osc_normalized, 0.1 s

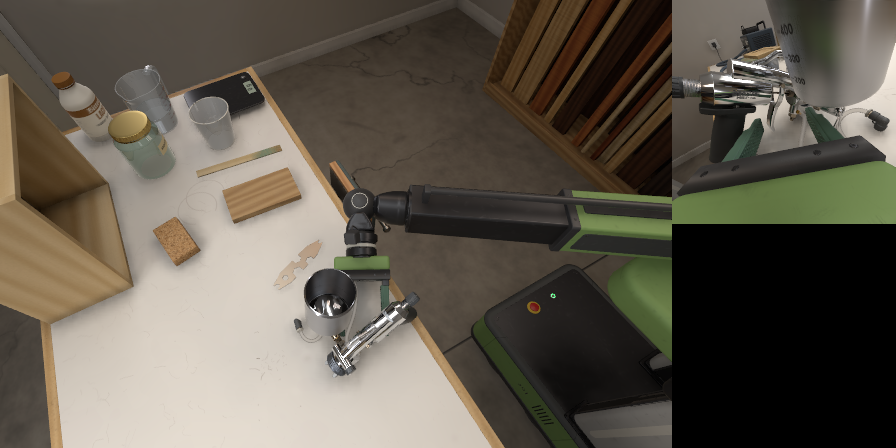R 291 769 933, -84 44 -31, 47 88 -1, 73. Camera 126 884 1656, 48 -21 -85, -47 -88 -4

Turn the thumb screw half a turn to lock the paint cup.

[-0.003, 0.010, -0.005, -0.007, -0.001, -0.055, -0.32]
